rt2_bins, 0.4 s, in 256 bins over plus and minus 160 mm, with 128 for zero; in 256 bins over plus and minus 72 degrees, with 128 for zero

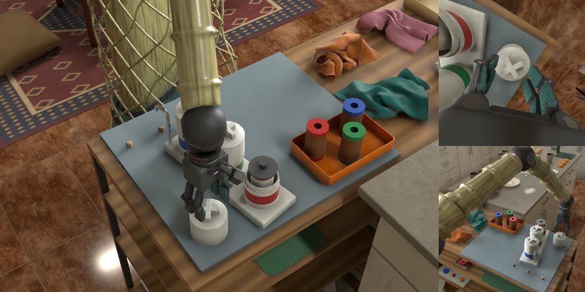R 748 -724 922, -1 0 -100, -18 -98 0, 60. Camera 1242 -1319 1940, -41 53 -74, 81 59 -2

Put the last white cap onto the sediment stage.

0 128 128 110 128 128 128 118
